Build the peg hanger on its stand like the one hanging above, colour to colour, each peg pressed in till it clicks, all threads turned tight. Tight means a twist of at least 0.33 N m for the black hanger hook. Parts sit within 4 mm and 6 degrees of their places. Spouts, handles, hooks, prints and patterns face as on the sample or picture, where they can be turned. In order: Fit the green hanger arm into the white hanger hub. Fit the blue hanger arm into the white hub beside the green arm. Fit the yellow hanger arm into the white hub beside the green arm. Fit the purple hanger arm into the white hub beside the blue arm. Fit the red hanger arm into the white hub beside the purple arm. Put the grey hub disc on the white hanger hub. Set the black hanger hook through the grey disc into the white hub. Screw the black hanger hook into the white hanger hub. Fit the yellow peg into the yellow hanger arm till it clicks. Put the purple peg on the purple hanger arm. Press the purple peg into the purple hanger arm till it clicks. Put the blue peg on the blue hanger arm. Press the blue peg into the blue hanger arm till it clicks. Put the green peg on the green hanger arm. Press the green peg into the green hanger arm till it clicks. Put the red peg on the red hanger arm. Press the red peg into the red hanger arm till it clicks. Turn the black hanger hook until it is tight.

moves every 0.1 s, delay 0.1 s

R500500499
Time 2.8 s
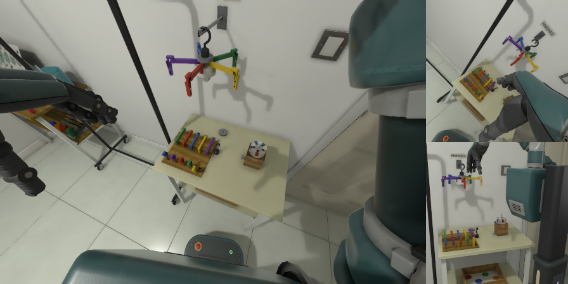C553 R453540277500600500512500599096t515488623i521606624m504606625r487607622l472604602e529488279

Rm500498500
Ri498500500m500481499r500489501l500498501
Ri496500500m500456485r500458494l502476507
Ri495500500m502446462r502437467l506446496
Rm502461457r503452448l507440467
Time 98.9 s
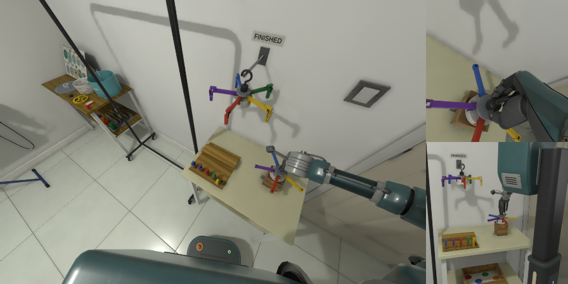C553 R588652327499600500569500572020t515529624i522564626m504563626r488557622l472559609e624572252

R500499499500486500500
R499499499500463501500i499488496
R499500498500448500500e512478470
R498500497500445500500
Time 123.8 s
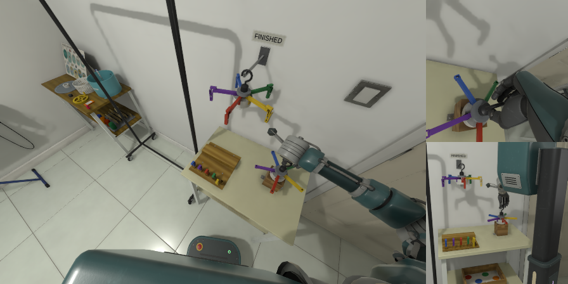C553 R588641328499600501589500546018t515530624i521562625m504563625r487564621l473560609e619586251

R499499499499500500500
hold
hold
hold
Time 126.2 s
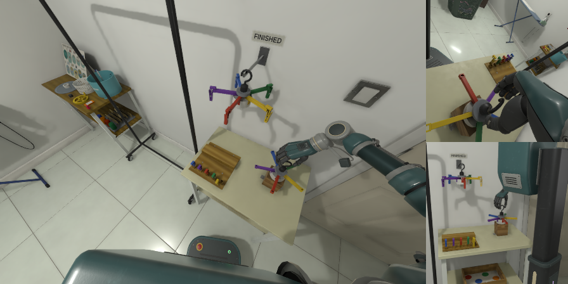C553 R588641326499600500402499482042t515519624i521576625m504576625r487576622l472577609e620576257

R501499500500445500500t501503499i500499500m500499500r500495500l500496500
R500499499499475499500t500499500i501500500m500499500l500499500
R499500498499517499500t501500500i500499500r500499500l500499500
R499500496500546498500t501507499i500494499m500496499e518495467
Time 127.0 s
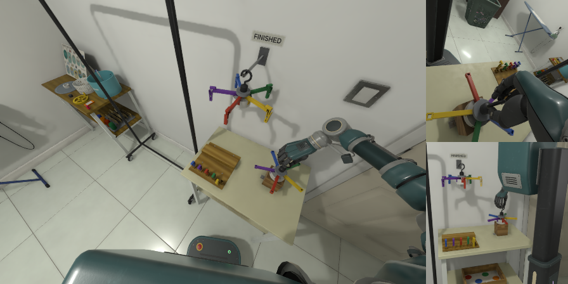C553 R588641326500600500400500505020t515531623i521564625m504566625r487567622l472569609e624573248

R496500500501554499500t501508498i500497499m500499499r501498499l500497500
R497500500501549499500i500496499m500497499r500498499l500498500
R497499500501541500500t500502500i500499500m500498500r500499500l500497500
R497499501501535500500t500498501i500501501r500501500
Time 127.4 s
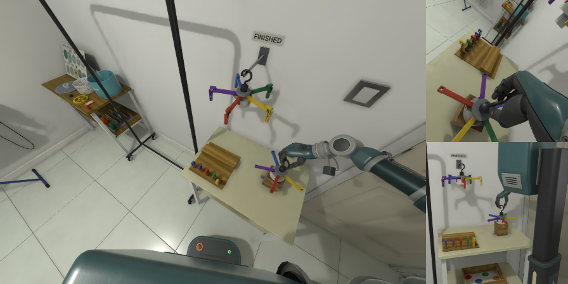C553 R587641326500600499427500569013t515536622i521562624m504565624r487564621l473565609e628567236

R497499500501533499500t500497501r500501500
R497499500500533499500l500499500
R498499500500533500500t501498501r500501500l500499500
R499499501500534500500t501498501i500501500
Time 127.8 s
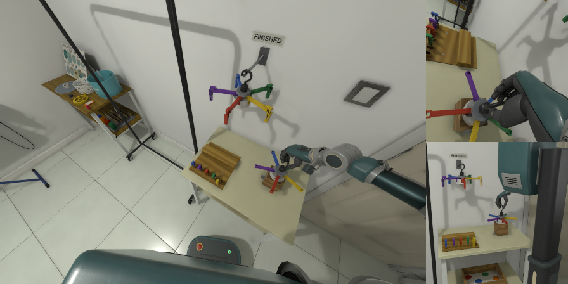C553 R587641327500600499465501594016t514533623i521563625m505564625r487565621l473562609e629566233

R499499501500537499500
R498499502501542499500
R499499502501548499500r500501500
R500499502501552499500t501499500
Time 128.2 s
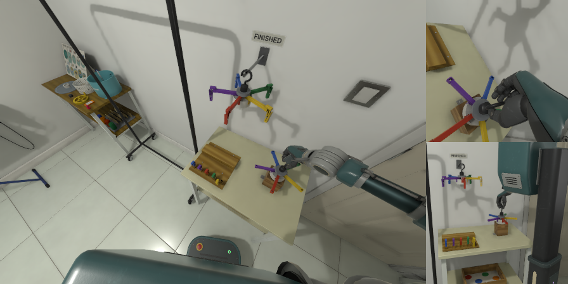C553 R587641327500600500518500598018t515531624i521564625m505564625r488566621l473562609e627572237

R500499502500555499500e486529534
R500499502500556499500
R500499501500549499500r500501500
R500499499500529499500
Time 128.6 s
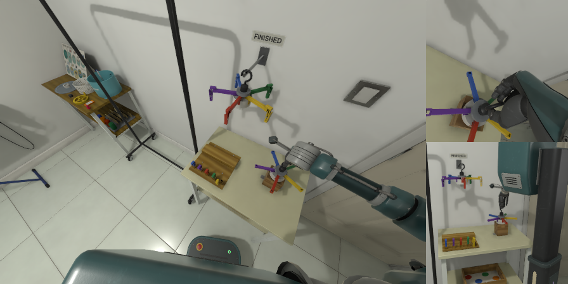C553 R588641328499600501580500560020t515530624i521564625m505564625r488567621l473562609e620584251

hold
hold
R498500499499500500500r500501500
hold
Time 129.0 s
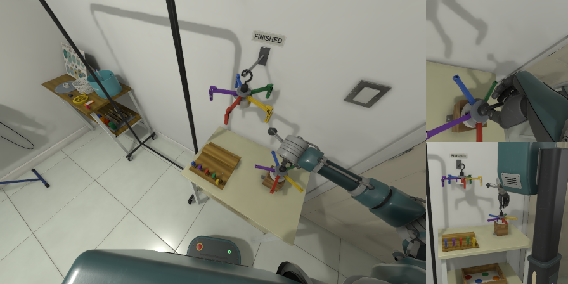C553 R588641328500600501589500546020t515530624i521564625m505564625r487567621l473562609e619585252

R498499500500498500500
R498499499500482500500t500498500i500503500m499503500r500502500l500503500
R498500498500462500500t500491501i500509501m499509501r500507501l499512501
R498500496500448501500t500485500i500514500m500514500r500511500l499518500e521465463
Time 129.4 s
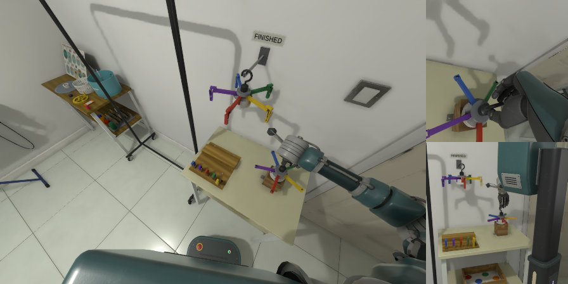C553 R588641328500600500581500559023t515529624i521566625m504566625r487569621l472564609e622582247

R498499496500444501500t500487500i500512500m500512500r500510500l500515500
R498498497500446501500l501509499
R497499498500450501500r500502500
R498499498501455501500
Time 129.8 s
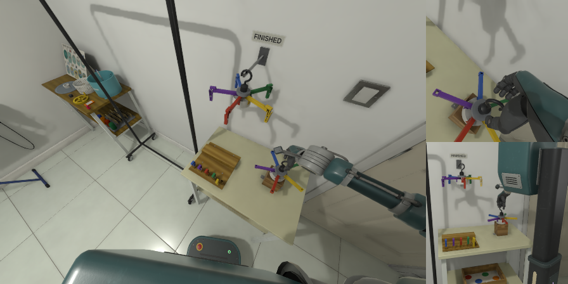C553 R587641327500600499520501598050t515514624i521580625m504580625r487581622l472582609e628570236

R499499498501461501500
R500499497501465501500
R500499498501466501500
R500499498501467501500
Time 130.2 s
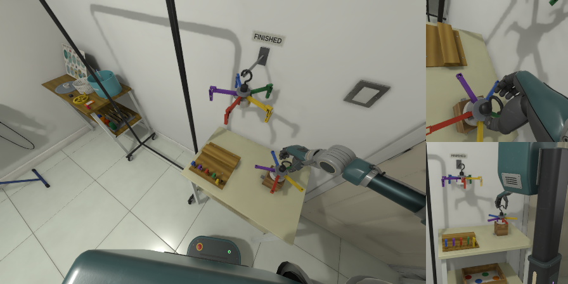C553 R587641327500600499467501594051t515514624i521580625m504580625r487581622l473582609e629566234

R500499499500467500500
R499499498500467500500e498504512
R498499498500462501500
R499499497500456501500
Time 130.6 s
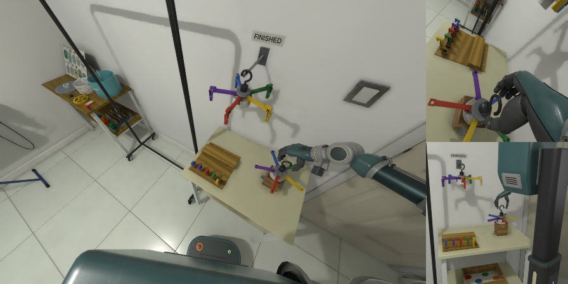C553 R587641326500600500428500570051t515514624i521580625m504580625r487581622l473582609e628568238

R499499499500450501500
R500499499501446501500e488515538
R501499499500444501500t500505500i500496500m500495500r500496500l500495500
R501498499500443501500t500511500i500490500m500490500r500490500l500490500
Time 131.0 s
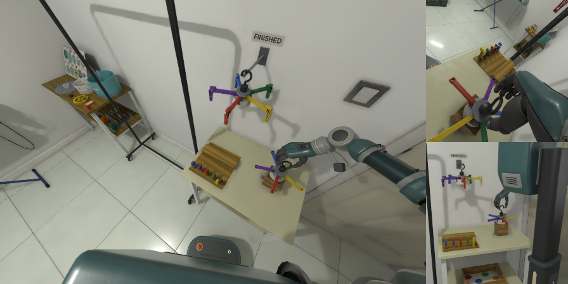C553 R588641326499600501400499508051t515514624i521580625m504580625r487580622l473582609e623573252

R501499499500443500500t500512500i500488500m500488500r500488500l500488500
R501500500500443500500t500502500i500499500m500499500r500494500l500495500e477504544
R501500500500459499500t501507498i500497499m500498499r500495500l500496500
R500499499499499498500t500502500i500496500m500497500
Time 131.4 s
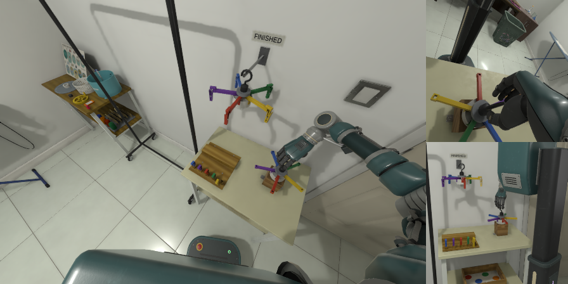C553 R588641326498600500423499436033t515523624i521571625m504571625r487569622l472571609e615576267

R499500497499536498500t500502500i500498500m500498500r500498500
R499500496500554499500t500507498i500496499m500497499
R497500497500557499500t500499500i500501500m501500500e521492455
R496499499500558499500t501504500i500497500m500498500r500496500l500496500
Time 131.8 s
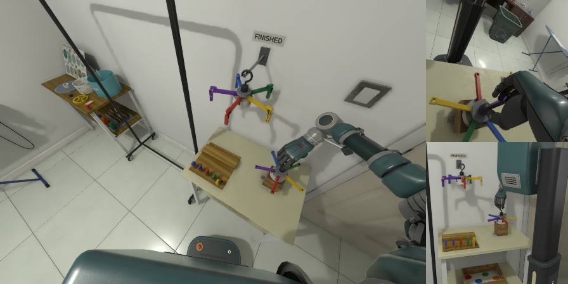C553 R588641326499600500403499476023t515529623i521566625m504568625r487567622l472569609e622575255

R496499500500557499500t502509498i500495499m500496499
R496500500501556499500t502515496i500492498m500495499
R497500500501553499500t501509497i500496499
R497499500501546500500t500504499r500498500l500498500
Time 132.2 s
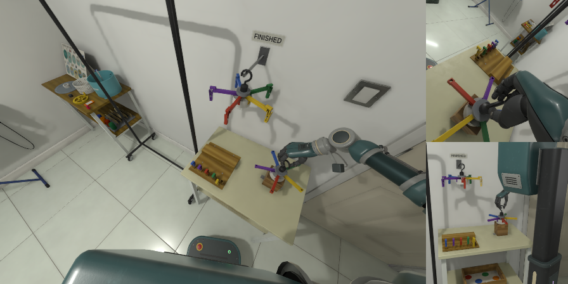C553 R587641326500600500413500550010t516538621i521560623m504565624r487563622l472565609e627569239

R497499500501539500500t500498501i500501501r500497500l500497500
R497499500500534500500t500495502i500502501m500499500
R497499500500533499500t500495502r500498500l500498500
R497499501500533499500r500498500
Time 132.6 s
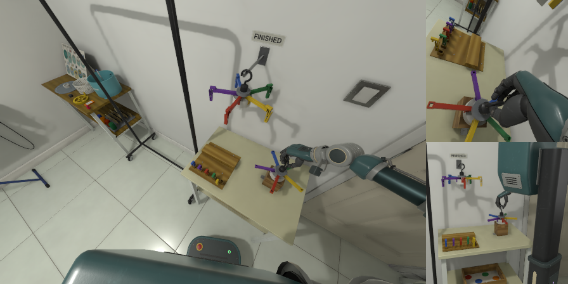C553 R587641327500600499451500587013t515535623i521562624m504564625r487561622l472562609e629566234

R497499501501533500500t500498501
R498499501501534500500i500501501l500499500
R499499501500539499500t501499501
R500499502500544499500t501499500r500499500
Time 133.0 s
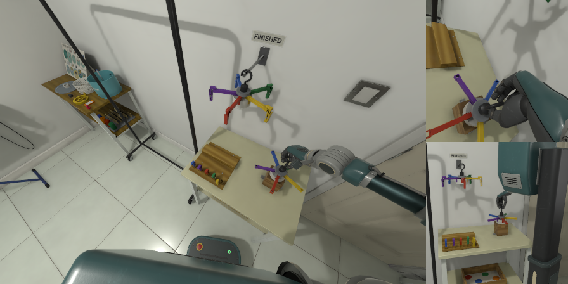C553 R587641327499600500495500600017t514532624i521563625m504564625r487560622l472561609e628568235

R500498502501549499500
R500499502501553499500
R500499502500556499500m500499500
R500499501500556499500
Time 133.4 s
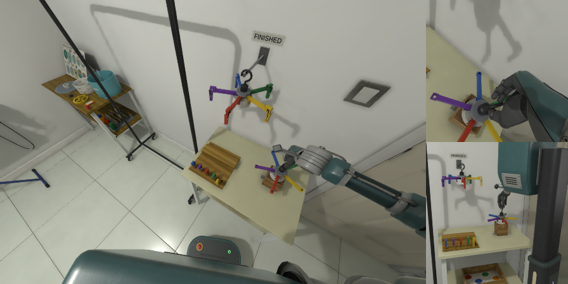C553 R587641328499600501559500580018t514530624i521563625m504564625r487559622l472561609e624579245

R500499500499540499500
R499499499499519499500
Rt501500500
hold
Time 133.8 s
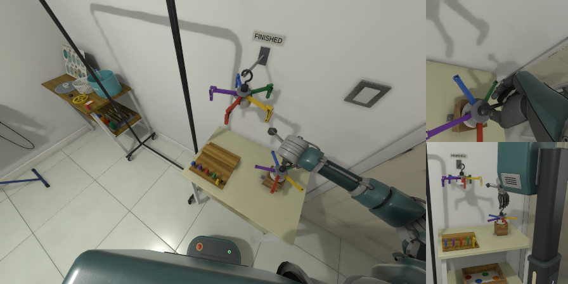C553 R588641328500600500589500546018t514530624i521563625m504564625r487559622l472561609e619585252

hold
hold
R498500499500478500500t501499500i500502500m500501500r500502500l500502500
R497500498500456501500t501493501i500508501m500507501r500510500l500510501
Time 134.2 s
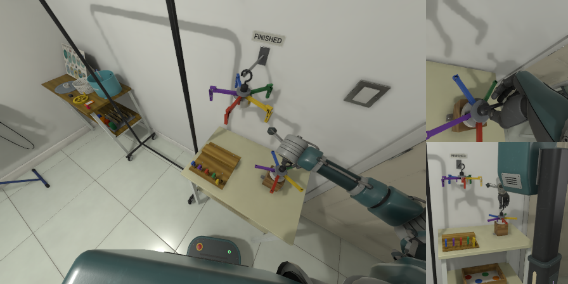C553 R588641328500600500588500547019t514530624i521563625m504564625r487559622l472561609e620584251

R498499496500444501500t500486500i500514500m500514500r500518500l500515501
R498499496500444501500t500485500i500514500m500514500r501514500l499517500
R497499497501447501500t500490500r500512500l501512499
R497500497501451501500l501507499e509472478
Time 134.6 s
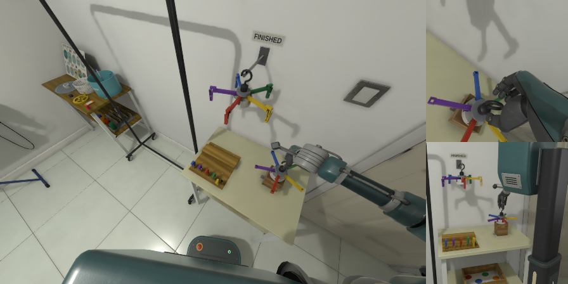C553 R587641328500600499533501594047t515516624i521578626m504578625r488576622l472578610e627572237

R498499497501456501500
R500499498501461501500
R500499498501465501500
R500499498500466501500
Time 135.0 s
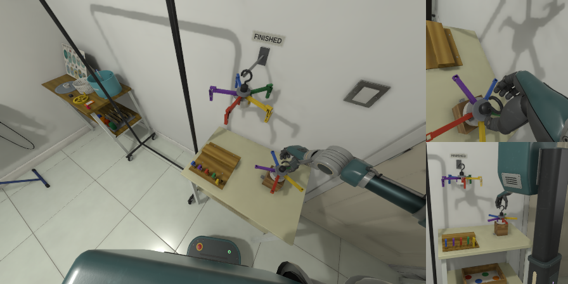C553 R587641327500600499475500597052t515513625i521580626m504580625r487581622l473583609e629566233

R500499498500466500500
R499499498501466500500
R499499498501465501500
R499499498500460501500
